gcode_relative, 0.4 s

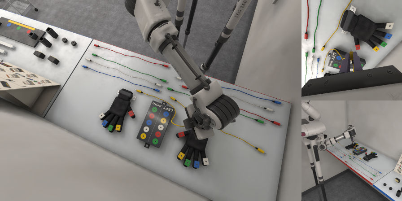R 764 184 986, 8 -9 -99, 70 71 -1, 11. Base. Camera 873 119 1534, -21 -21 -95, -50 86 -7

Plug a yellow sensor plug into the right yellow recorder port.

G91 G1 X45.1 Y-53.1 Z3.5 A-8.0 B-8.1 C12.0 S0.4
